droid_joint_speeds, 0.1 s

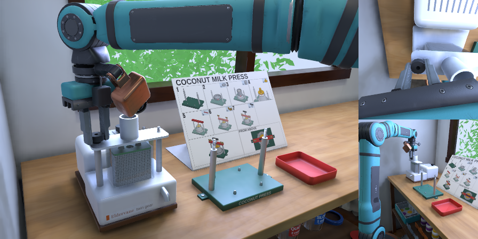R joints -41 4 88 0 88 -155, 541 421 1026, 0 -1 -100, 29 -96 1, 29. Camera -53 550 1265, 83 -46 -32, -48 -88 2

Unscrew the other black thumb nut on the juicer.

[0.00, 0.00, 0.00, 0.00, 0.00, 2.06, 0.60]
